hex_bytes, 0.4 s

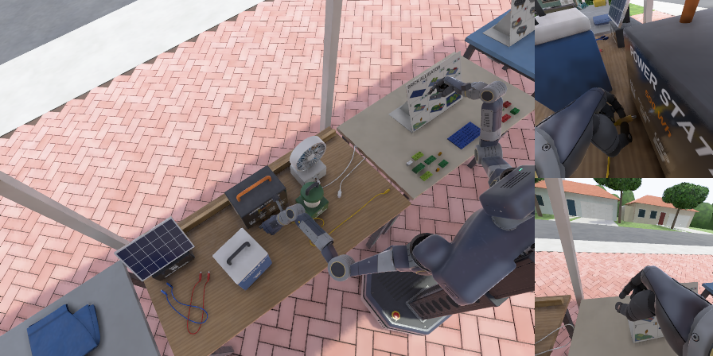R 619 1058 977, -57 81 15, -10 -25 96, 0, tips 15 35 125, 16 58 125, 6 43 74, -10 40 66, -22 39 60. L -179 1391 524, -24 89 40, 81 -5 59, 1, tips 18 -35 106, 19 -56 108, 6 -45 62, -10 -43 55, -22 -42 51. Base. Camera 1426, -11 87 49, 99 13 0

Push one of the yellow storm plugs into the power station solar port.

800800800800800800FE480080080080080080080080080080080080080080080084780982E7FE7F57E2FFF80080080080080080080080080E800800800800800800800800800
